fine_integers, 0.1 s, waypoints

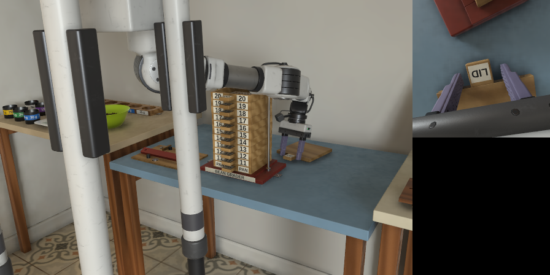R 814 -139 21, -25 7 -97, 29 96 0, 60. Base. Camera -520 -586 535, 82 49 -30, 51 -86 -4
81437,-13875,2083,-4176,-28548,-480,6032,0,0,0

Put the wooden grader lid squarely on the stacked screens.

81580,-13900,1783,-4307,-28557,-483,6032,-47,23,0
